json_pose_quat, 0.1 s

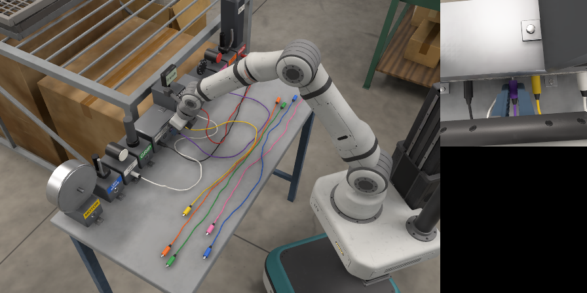R 540 -443 889, 27 -31 -91, -74 -67 1, 12. Base. Camera 711 588 1956, -21 -63 -75, -95 31 0
{"arm": {"position": [0.540, -0.443, 0.889], "rotation": [0.087, 0.894, -0.397, 0.189], "gripper": 0.012}, "base": [0.000, 0.000, 0.000]}

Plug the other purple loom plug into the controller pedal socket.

{"arm": {"position": [0.547, -0.449, 0.889], "rotation": [0.087, 0.893, -0.397, 0.195], "gripper": 0.000}, "base": [0.000, 0.000, 0.001]}
